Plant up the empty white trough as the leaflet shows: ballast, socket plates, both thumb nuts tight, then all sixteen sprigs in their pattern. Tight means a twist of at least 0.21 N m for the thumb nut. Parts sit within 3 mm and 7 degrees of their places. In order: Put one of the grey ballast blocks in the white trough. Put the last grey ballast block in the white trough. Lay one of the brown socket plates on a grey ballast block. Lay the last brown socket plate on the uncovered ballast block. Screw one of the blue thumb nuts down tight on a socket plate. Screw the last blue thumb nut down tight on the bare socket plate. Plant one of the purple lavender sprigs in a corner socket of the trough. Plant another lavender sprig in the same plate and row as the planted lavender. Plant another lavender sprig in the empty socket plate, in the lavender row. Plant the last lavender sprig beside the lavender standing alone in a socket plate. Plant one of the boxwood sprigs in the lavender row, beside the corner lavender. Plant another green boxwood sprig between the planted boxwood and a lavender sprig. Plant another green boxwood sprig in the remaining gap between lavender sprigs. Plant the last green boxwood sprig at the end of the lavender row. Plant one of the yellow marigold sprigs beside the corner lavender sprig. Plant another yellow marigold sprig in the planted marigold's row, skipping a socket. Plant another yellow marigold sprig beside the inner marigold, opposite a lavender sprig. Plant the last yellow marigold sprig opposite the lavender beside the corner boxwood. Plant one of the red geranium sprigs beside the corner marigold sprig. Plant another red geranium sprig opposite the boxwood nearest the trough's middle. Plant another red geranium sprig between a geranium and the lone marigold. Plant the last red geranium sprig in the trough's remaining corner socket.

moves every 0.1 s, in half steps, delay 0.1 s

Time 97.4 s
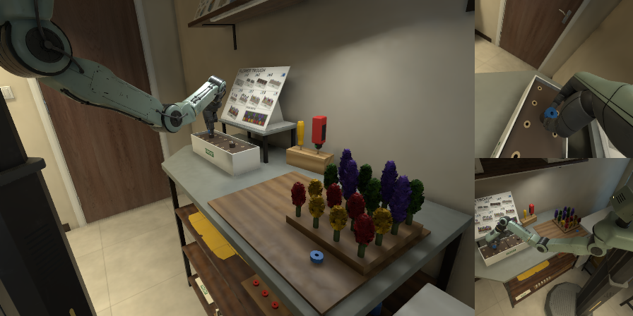C522 R459580565500600500463500593013t521533648i521574650m508554576r487551567e434543466

R500502502500562500500
R500502500500572500500
R500502502500574500500
R502502501500574498500
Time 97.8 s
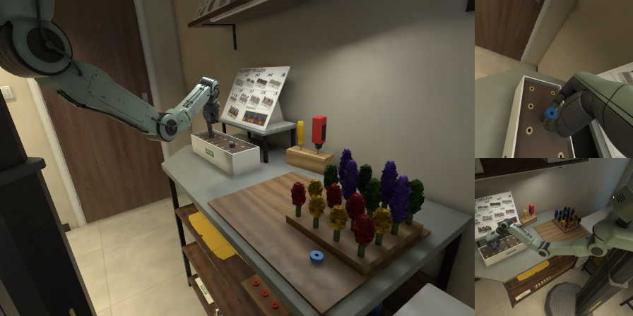C522 R459580565500600500499500600013t520533648i521574650m508554576r487551567e428551462

R500502502500572498500
R500502500500572498500
R500502500500572498500
R502502500500574498500
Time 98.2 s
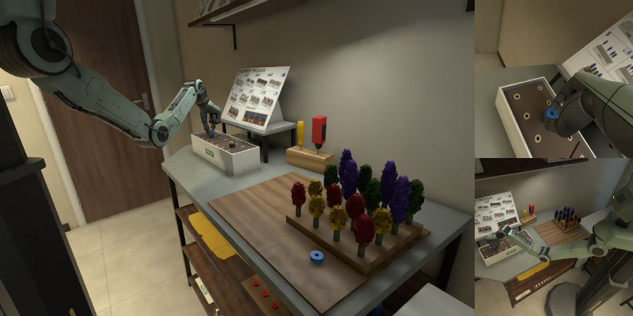C522 R460580565499600500552500585013t520533648i521574650m508554576r487551567e420555462

R502502500500576498500
R500502500500572498500
R500500500500546498500
R500500500498516499500
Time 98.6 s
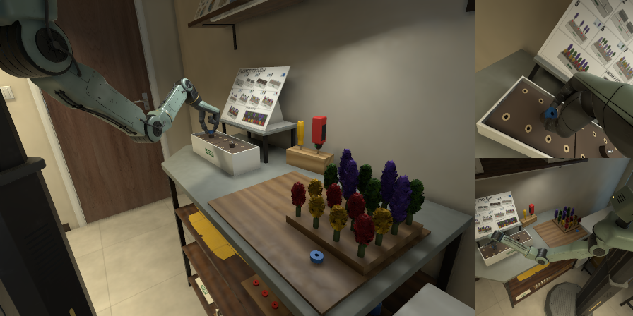C522 R460581565500600501591500540013t520533648i521574650m508554576r487551567e413549469

hold
hold
hold
hold
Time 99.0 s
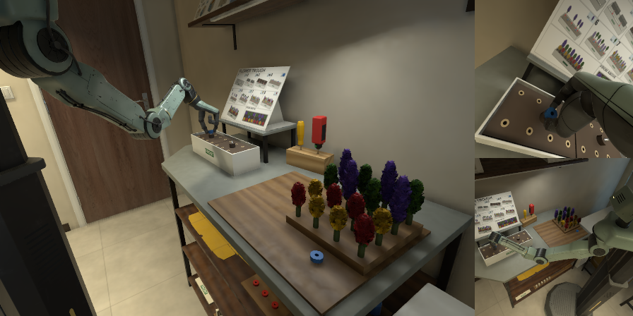C522 R460580565500600500593500538013t520533648i521574650m508554576r487551567e413548470

R502502501
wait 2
Rt501507499i500494499
R500500502t500501500i500499500
Rt500499500i500501500
R500502500
R493502496t501500500i500501500
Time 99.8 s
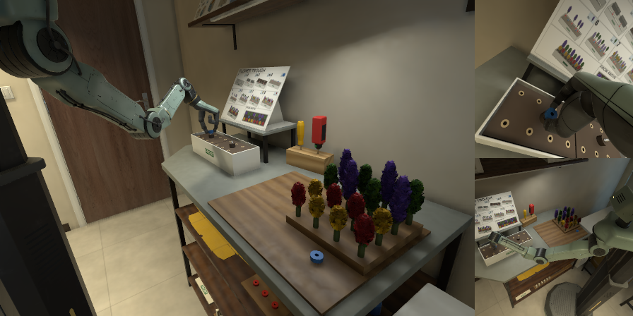C522 R460580565500600500593500538015t519531649i521575650m508554576r487551567e413548470

R484502493t501499500i500501500
R480502492t500496500i500504500
R478504487t500493500i499508499m500499506r500498505
R483504471500492500500t500491500i499509498m500498509r500497508
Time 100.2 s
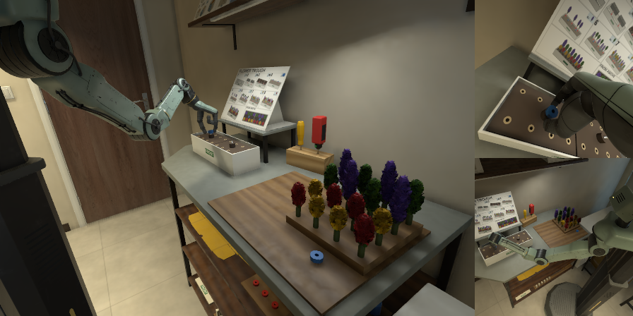C522 R457580564501600500593499537023t520528649i520585651m508554576r487551567e411551468

R485504454498486500500t500493500i499506498m500498509r500497508
R475504456499482502500t499497500m499500507r500499507
R461500474500480502500i500497499m499500505
R457500500500482500500t500501500i501494500
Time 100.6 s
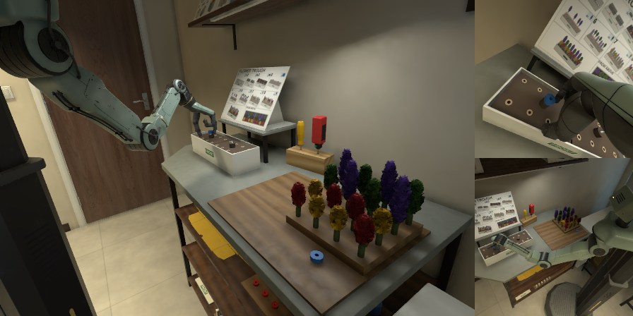C522 R453581556500600501588499547035t519521649i518597649m508552587r487548578e409560460

R462500523498482500500i501493500r500500501
R477502542499478502500i501494500r500500501
R505506548498478500500
R535504535500480500500i500502501
